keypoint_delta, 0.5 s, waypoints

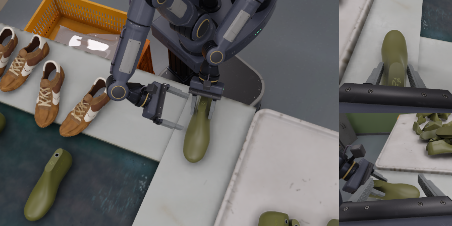R -17 1310 637, 86 49 -14, -17 2 -98, 102. L 51 1431 688, -18 79 -59, -96 -1 28, 53. Camera 1534, -4 90 43, 100 4 0

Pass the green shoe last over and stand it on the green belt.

R515523500481522517499519514 L537486478467498545428498506
